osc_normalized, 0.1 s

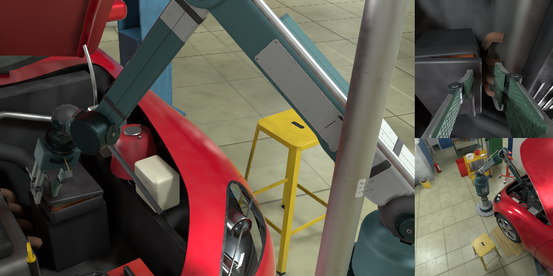R 779 670 770, 29 29 -91, -25 94 22, 46. Camera -524 642 1679, 81 -31 -51, -34 -94 2

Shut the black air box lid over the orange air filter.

[0.001, 0.006, -0.043, -0.007, -0.005, -0.001, 0.44]
